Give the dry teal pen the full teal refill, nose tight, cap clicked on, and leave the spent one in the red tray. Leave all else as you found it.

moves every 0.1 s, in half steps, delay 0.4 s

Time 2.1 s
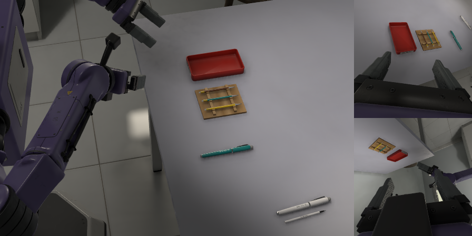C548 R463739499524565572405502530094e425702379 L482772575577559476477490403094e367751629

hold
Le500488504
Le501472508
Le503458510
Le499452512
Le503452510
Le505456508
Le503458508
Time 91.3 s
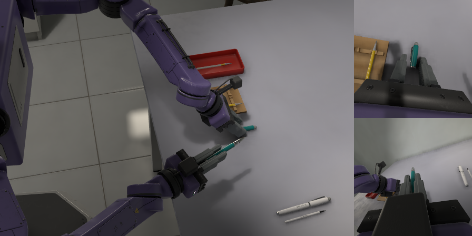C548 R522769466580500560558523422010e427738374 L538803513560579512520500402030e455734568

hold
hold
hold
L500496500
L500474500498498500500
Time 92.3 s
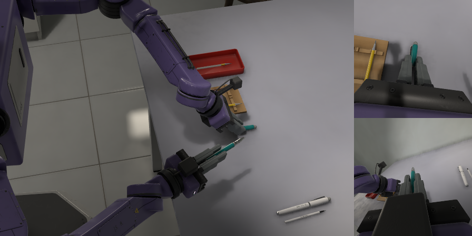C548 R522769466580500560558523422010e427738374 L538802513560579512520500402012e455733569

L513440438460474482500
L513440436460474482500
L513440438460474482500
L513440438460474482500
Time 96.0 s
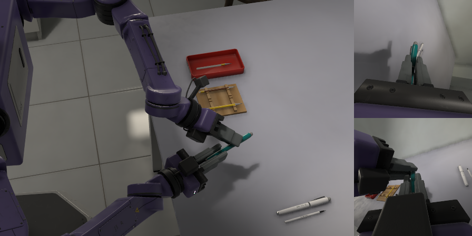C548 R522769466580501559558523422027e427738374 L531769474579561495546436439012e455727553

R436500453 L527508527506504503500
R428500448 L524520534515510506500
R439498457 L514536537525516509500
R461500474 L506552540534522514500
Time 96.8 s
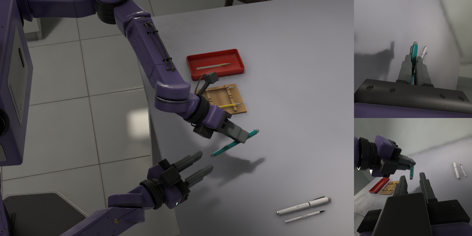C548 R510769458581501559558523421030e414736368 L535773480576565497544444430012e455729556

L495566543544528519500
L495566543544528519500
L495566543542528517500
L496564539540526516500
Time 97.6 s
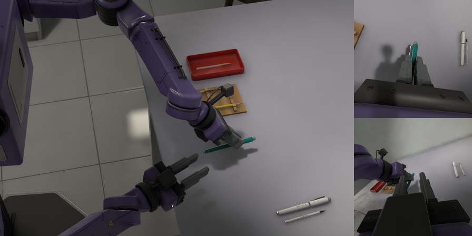C548 R509769458580501559558523422030e413736368 L534794493563577509526490404012e455731556

L498518502
hold
hold
hold
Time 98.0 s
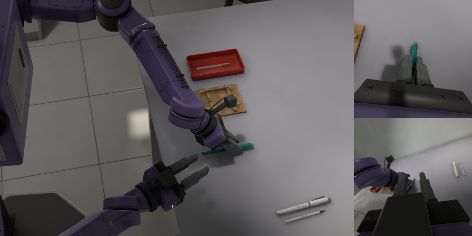C548 R509769457580501559558523422030e413736368 L534802495561578513521500402012e455734554

hold
L500500500500500500528
hold
hold
hold
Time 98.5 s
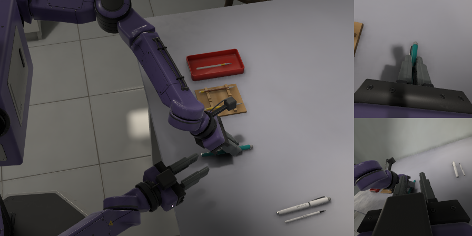C548 R509769457580501559558523422030e413736368 L534803495561578513521500402012e455735554

L498486500
L494460499
L475432495
L444412488500500502500
L422412483
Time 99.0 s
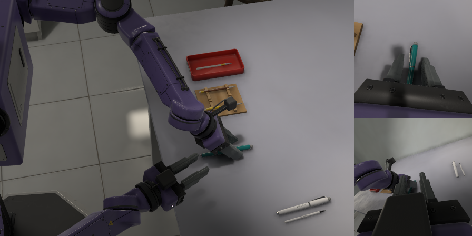C548 R509769458580501559558523422030e413736368 L534803495561578513521500402040e455735554

L418422483500500504500
L432442487
L457464493
L477484496
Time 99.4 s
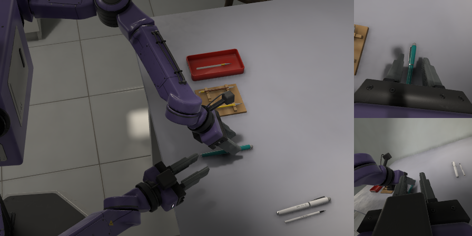C548 R509769458580501559558523422030e413736368 L530794494561578512520500402040e455727558

hold
hold
hold
hold
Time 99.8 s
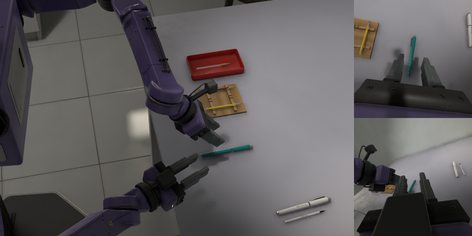C548 R509769458580501559558523422030e413736368 L520785492560579512520500402040e455721560

hold
hold
hold
hold
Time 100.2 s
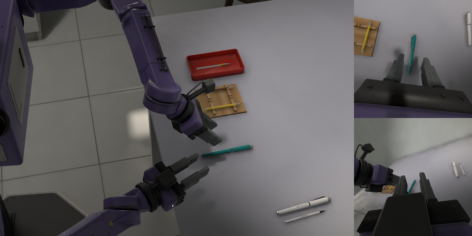C548 R509769458580501559558523422030e413736368 L519785492560579513520500402040e455720560

hold
hold
hold
hold
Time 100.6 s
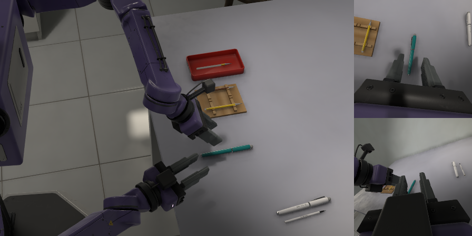C548 R509769458580501559558523422030e413736368 L519785492560579513520500402040e455720560

hold
hold
hold
hold
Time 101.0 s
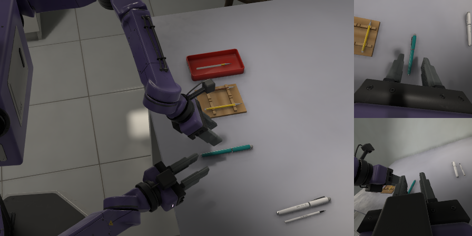C548 R509769458580501559558523422030e413736368 L519785492560579513520500402040e455720560

done
